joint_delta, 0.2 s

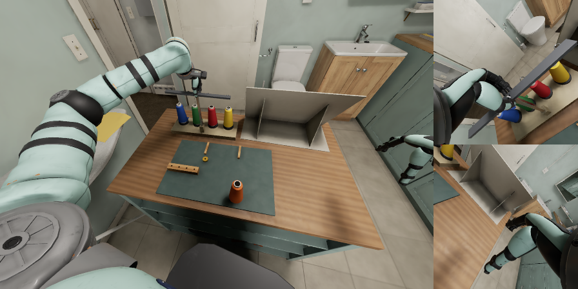R joints 102 95 -92 123 -121 60 -146, 488 -291 233, 0 0 -100, 99 15 0, 81, tips 13 -10 103, 18 89 104, 3 90 105. L joints 79 67 -55 84 87 -88 71, 642 329 249, 2 4 -100, -98 -19 -3, 14, tips 12 -26 104, 20 -52 105, 6 -53 105. Torso joints 234. Base. Camera 142 30 557, 61 27 -74, 36 -93 -5

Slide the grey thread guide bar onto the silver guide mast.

R500499500499500500500500t500500500 L498498501491497506490487t501490498i499506498m500504499 B500500500
